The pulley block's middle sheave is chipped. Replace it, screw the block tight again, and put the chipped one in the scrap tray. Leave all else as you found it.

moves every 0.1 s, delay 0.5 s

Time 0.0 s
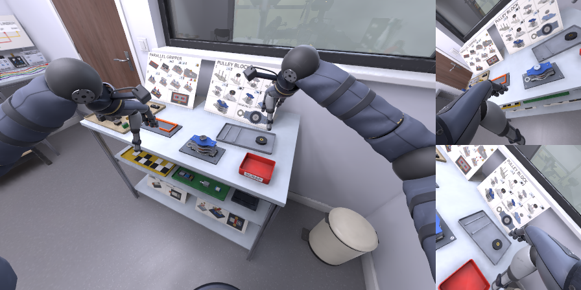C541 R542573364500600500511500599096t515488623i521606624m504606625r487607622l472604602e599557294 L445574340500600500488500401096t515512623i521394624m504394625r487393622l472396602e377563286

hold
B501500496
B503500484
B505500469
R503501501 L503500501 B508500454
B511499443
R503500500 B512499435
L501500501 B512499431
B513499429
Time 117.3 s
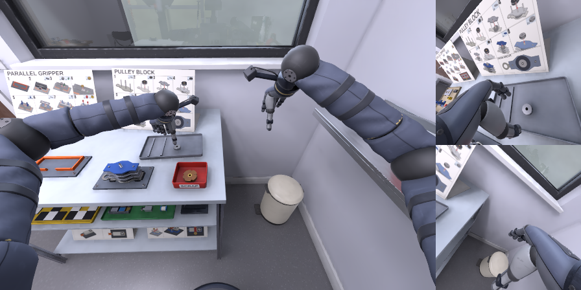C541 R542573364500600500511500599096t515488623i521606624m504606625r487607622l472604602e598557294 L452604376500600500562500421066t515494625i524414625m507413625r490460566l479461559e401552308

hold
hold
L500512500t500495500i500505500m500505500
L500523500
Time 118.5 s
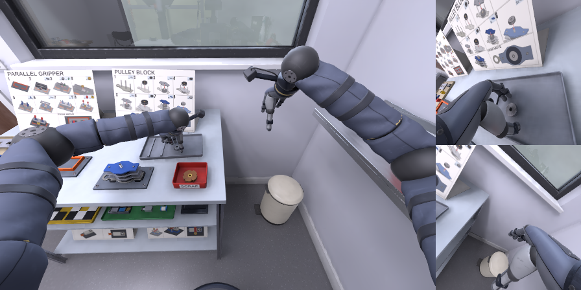C541 R542573364500600500511500599096t515488623i521606624m504606625r487607622l472604602e598558294 L453618377500600500564500423052t515487625i524421625m507421625r490460566l479461559e404559310

Lt500496500i500505500m500505500
Lt500495500i500505500m500505500
Lt500495500i500505500m500505500
Lt500495500i500505500m500505500
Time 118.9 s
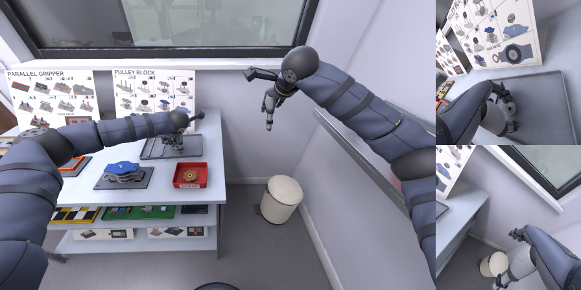C541 R542573364500600500511500599096t515488623i521606624m504606625r487607622l472604602e598558294 L453619377500600500564500423041t515483625i524427625m507427625r490460566l479461559e404560310

Lt499495500i500505500m500505500
Lt499495500i500505500m500505500
Lt500496499i500501499m500502499
Lt501491498i499503499m499504498r500500499l500499499
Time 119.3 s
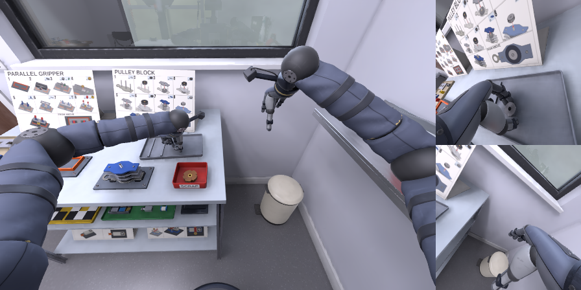C541 R542573364500600500511500599096t515488623i521606624m504606625r487607622l472604602e598558294 L453619377500600500564500423030t516478625i524433625m507433625r490460566l479461559e404560310

L500498500t502485496i499505498m499506497r500500497l501500497
L500495500i499507498
L500489500t501485496i499508498m500508497r500500497l501499497
L500485499r500500497l501499497
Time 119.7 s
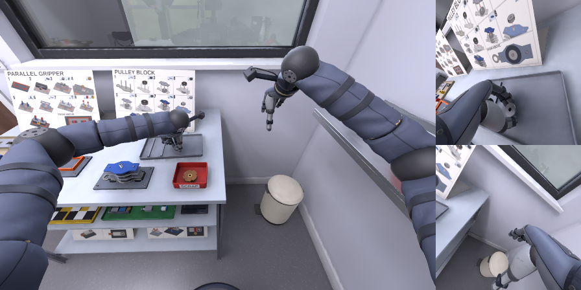C541 R542573364500600500511500599096t515488623i521606624m504606625r487607622l472604602e598558294 L453618377500600500564500423025t515476625i524436626m507436626r490460566l479461559e404559310

L500484499e499490501
L500486500r500500497l500500498
L500490500
Lr500499497l500500498
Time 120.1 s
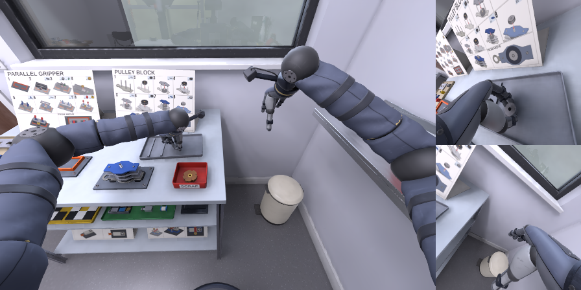C541 R542573364500600500511500599096t515488623i521606624m504606625r487607622l472604602e598558294 L453616377500600500564500423023t516474624i524436625m506436625r490460563l479461556e404559310

hold
hold
L500500500r500499499l500499499
L500498500
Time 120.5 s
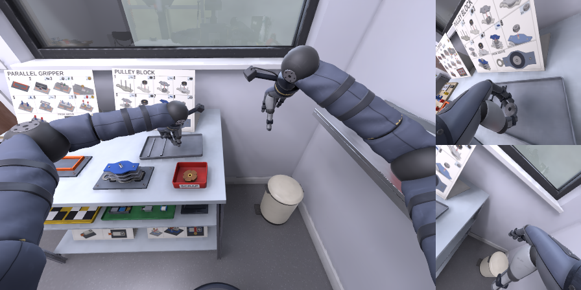C541 R542573364500600500511500599096t515488623i521606624m504606625r487607622l472604602e598557294 L453610377500600500564500423023t516474624i524436625m506436625r490460559l479460554e404555310

L498485498500498500500
L494473493500496500500r499499499l500499499
L483472482500493500500
L471478471500489500500
L464484465500487500500e469492478
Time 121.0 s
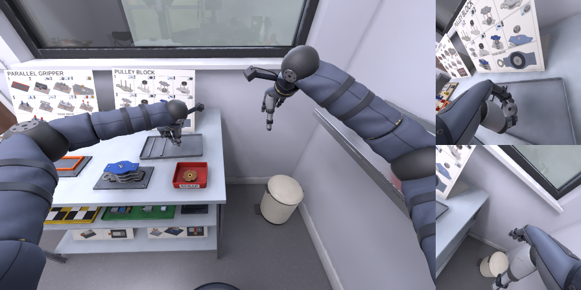C541 R542573364500600500511500599096t515488623i521606624m504606625r487607622l472604602e598557294 L453610377500600500564500423023t516474624i524436625m506436625r490459557l478459552e404555310

L462488463500486500500e471492477
L462490462499484500500
L462491462499484500500e472494473
L462490462499485501500e473486470
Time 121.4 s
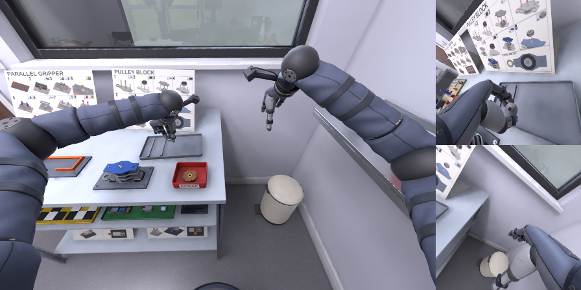C541 R542573364500600500511500599096t515488623i521606624m504606625r487607622l472604602e598557294 L446600370500600500572500430023t516474624i524436625m506436625r490458556l478458551e397551306

L463492462499486501500e475487469
L466498466499488500500e477498470
L471506472499490500500e480505473
L482512483499494500500
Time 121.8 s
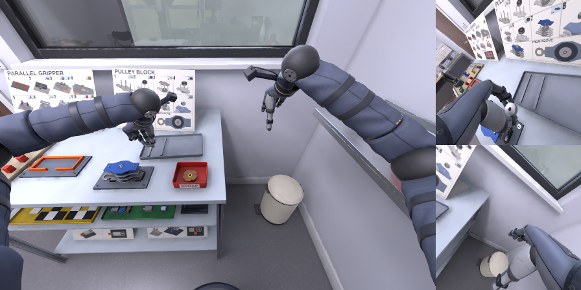C541 R542573364500600500511500599096t515488623i521606624m504606625r487607622l472604602e598557294 L429595354501600501585500448023t516474624i524436625m506436625r490458556l478458551e384548295

L494513494499497500500
L500509499
hold
hold
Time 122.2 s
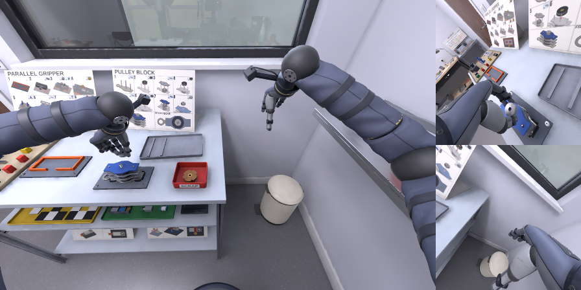C541 R542573364500600500511500599096t515488623i521606624m504606625r487607622l472604602e598557294 L415594339500600501593500464023t516474624i524436625m506436625r490458556l478458551e374547282

hold
hold
L500500500
hold
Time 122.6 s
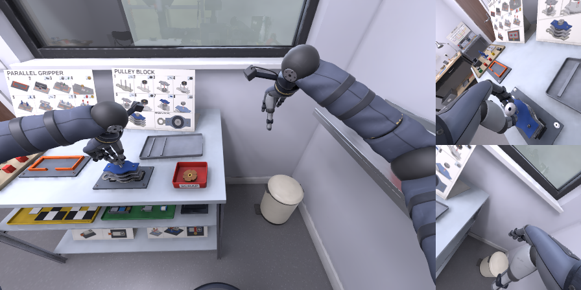C541 R542573364500600500511500599096t515488623i521606624m504606625r487607622l472604602e598557294 L413598338500600500594500466023t516474624i524436625m506436625r490458556l478458551e373548280

L500501500
L500502500
L500505500
L500505500
hold
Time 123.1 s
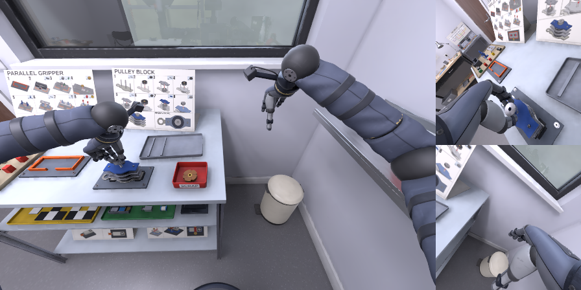C541 R542573364500600500511500599096t515488623i521606624m504606625r487607622l472604602e598557294 L413598338500600500594500466023t516474624i524436625m506436625r490458556l478458551e373548281

hold
hold
hold
L500503500
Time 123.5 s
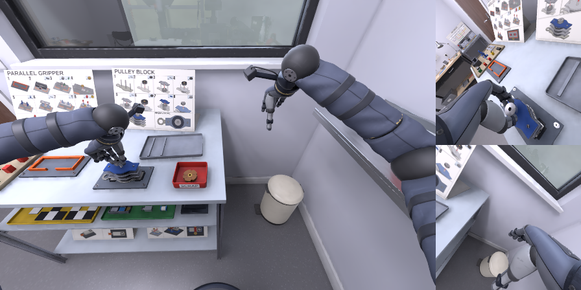C541 R542573364500600500511500599096t515488623i521606624m504606625r487607622l472604602e598557294 L413599338500600500594500466023t516474624i524436625m506436625r490458556l478458551e373548281

L500506500501503500500
L500505500500522500500
L500501500500542500500
L500501499500551500500
L500501499500553500500
L501501500500552500500t499486496i498508497r500499500
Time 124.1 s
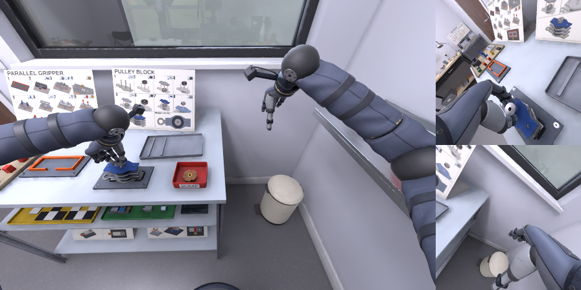C541 R542573364500600500511500599096t515488623i521606624m504606625r487607622l472604602e598557294 L413600338500600500594500466023t516474624i524436625m506436625r490458556l478458551e373549280

L501501500500551499500
L500501499501548499500
L500501499501545499500
L500501499500544499500
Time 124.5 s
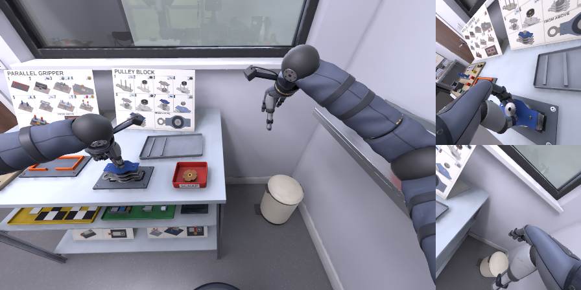C541 R542573364500600500511500599096t515488623i521606624m504606625r487607622l472604602e598557294 L413601338500600499558500418022t516474624i524437625m506436625r490458556l478458551e364553263

L499501500500543499500
L499501500500543499500
L500501500500544500500
L500501500500545500500
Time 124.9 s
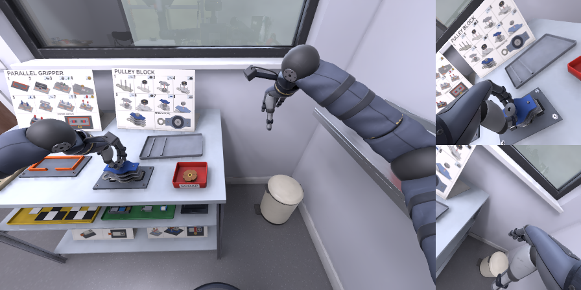C541 R542573364500600500511500599096t515488623i521606624m504606625r487607622l472604602e598557294 L413601338499600500488500401022t516474624i523437625m506436625r490457556l478458551e361556249

L499501500499548499500
L499501500499551499500
Re500500501 L500501500500553500500e515487543
L500501500500553500500
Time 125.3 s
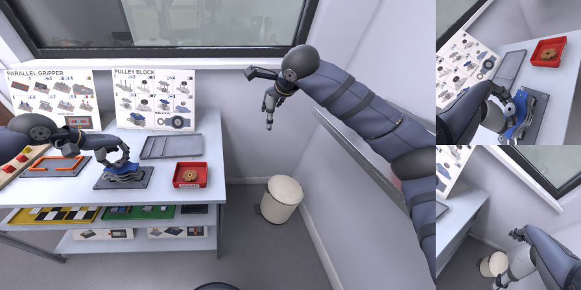C541 R542573364500600500511500599096t515488623i521606624m504606625r487607622l472604602e598557294 L413601338499600500430500428022t516474624i523437625m506436625r490457556l478458551e361556252

L500500500499553500500
L500501500499553500500e524493543
L500501500499553501500
L500500500499553501500
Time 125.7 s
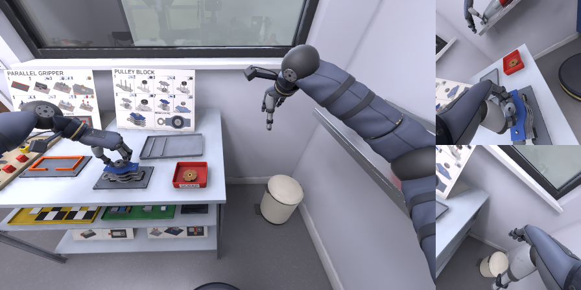C541 R542573364500600500512500599096t515488623i521606624m504606625r487607622l472604602e598557294 L413601338500600501400500493022t516474624i523437625m506437625r490457556l478458551e366553267

L500500500499538501500t498486497i499508498
L501500500499516501500
hold
hold
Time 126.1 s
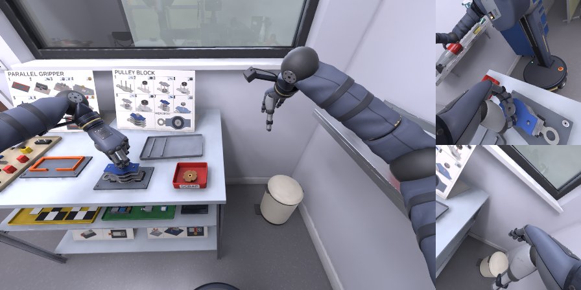C541 R542573364500600500511500599096t515488623i521606624m504606625r487607622l472604602e598558294 L413602337501600501425500566022t516474624i523437625m506436625r490457556l478458551e375550284

Lt499487497i499507498m500506498
L501501501500498500500t500494499i500503499m500503499
L500501501500493500500t501500500i500499500m500499500
L500500501500486500500t500502500i500498500m500498500e495499493
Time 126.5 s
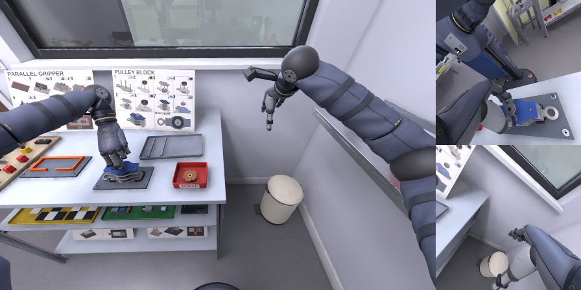C541 R542573364500600500511500599096t515488623i521606624m504606625r487607622l472604602e598558294 L413602337500600500460500591023t515474624i523437625m506437625r490457556l478458551e379550290

Re502496499 L500501501500469500500t500503500i499497500m500497500
L500501500500453500500t500504500i499497500m500497500
L499499499500446499500t500503500
L499499499500445499500t500501500i500499500
